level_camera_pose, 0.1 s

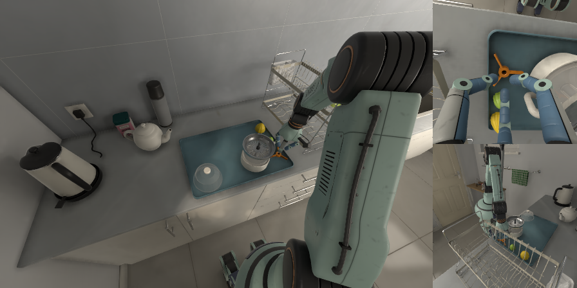R 315 609 476, -5 100 -1, -99 -5 9, 23, tips 0 -22 145, 16 9 144, -16 9 145. Base. Camera 675, 0 77 63, 100 0 0
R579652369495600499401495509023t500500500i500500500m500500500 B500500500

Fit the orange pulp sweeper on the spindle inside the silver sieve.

R579654369495600499401496509030t500498502i505503502m495503502
